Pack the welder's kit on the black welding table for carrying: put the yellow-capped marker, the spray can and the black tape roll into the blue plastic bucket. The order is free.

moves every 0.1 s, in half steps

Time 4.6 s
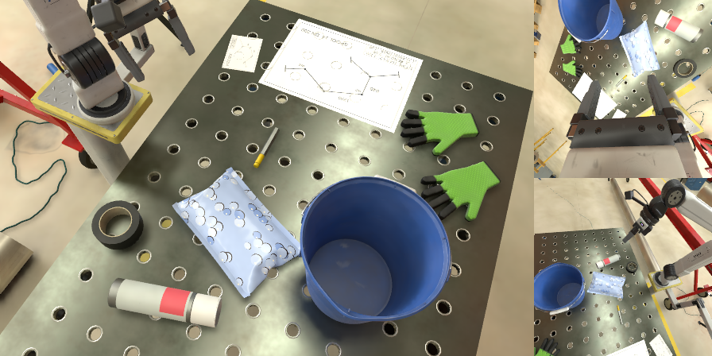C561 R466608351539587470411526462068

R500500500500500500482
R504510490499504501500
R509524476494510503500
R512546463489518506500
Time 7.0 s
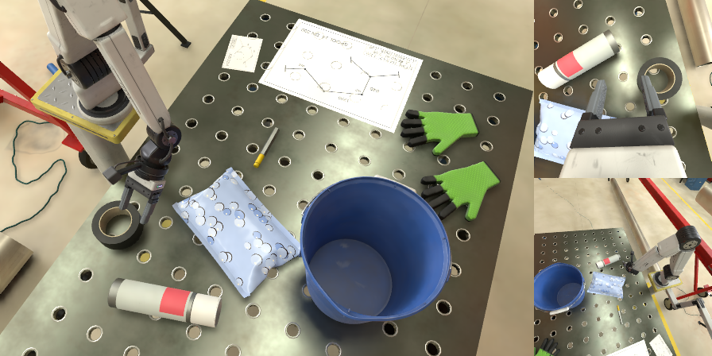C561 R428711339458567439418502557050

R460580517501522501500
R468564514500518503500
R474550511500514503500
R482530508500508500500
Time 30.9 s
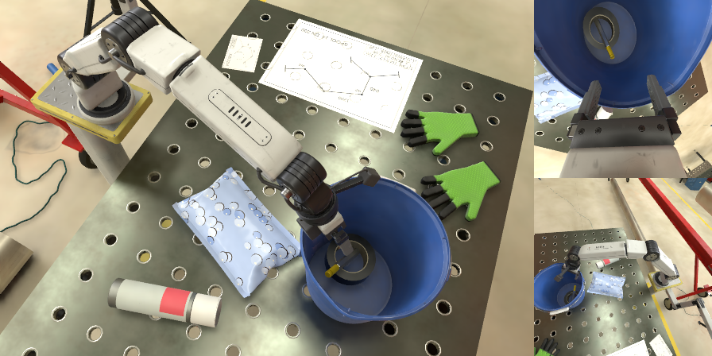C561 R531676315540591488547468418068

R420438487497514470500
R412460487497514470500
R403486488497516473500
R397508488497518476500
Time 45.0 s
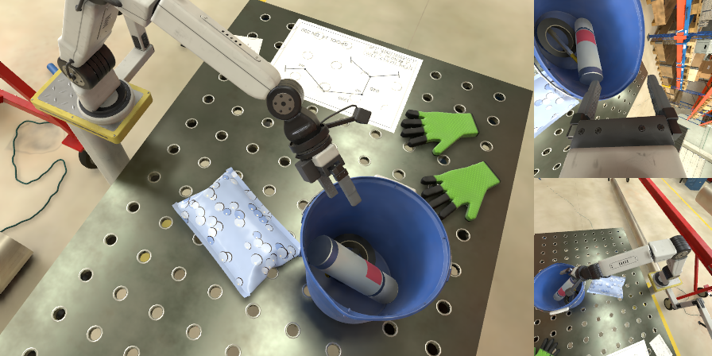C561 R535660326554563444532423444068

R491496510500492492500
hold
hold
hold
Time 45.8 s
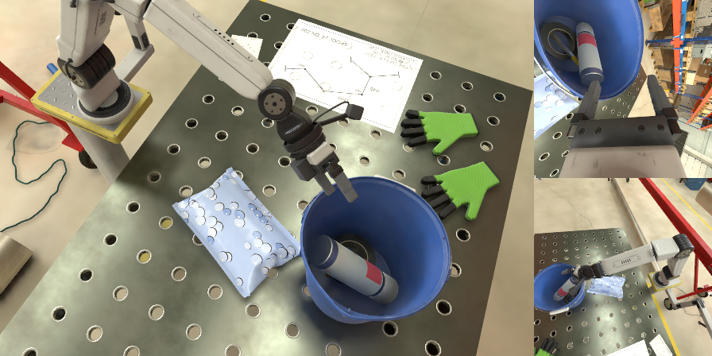C561 R534660327557561445531422445068

hold
hold
hold
hold
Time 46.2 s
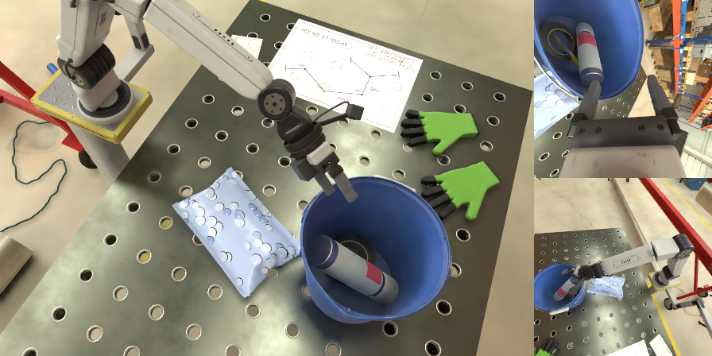C561 R534660327557561445531422445068

done
